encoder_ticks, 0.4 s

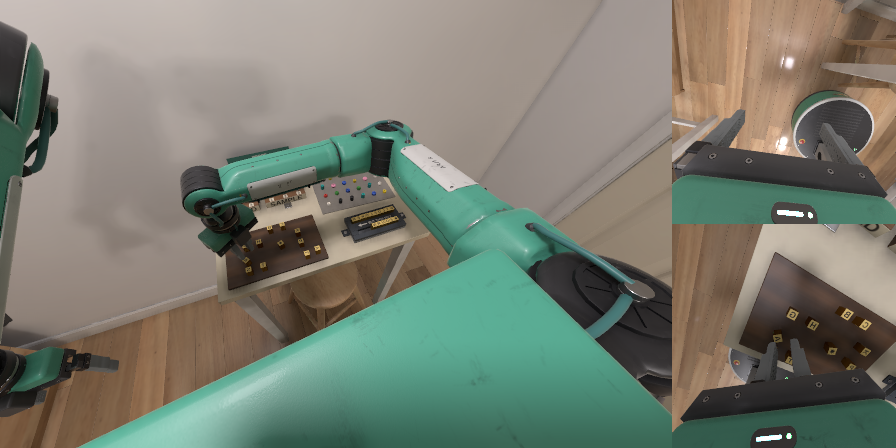R joints 80 11 -88 103 -100 93 58, 476 62 69, 0 -1 -100, 55 -84 1, 20. L joints 116 -14 134 135 97 47 66, 344 421 33, 0 0 -100, 0 -100 0, 110. Torso joints 559. Base. Head -24 53. Camera 123 -29 562, 54 -25 -80, -41 -91 0
2954,2173,1046,3216,907,3104,2708,20,3368,1889,3570,3583,3149,2578,2804,110,559,0,0,2048,1771,2652

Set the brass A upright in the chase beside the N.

2944,2154,1038,3195,892,3094,2727,20,3368,1890,3571,3582,3148,2578,2804,110,559,0,0,2048,1771,2652
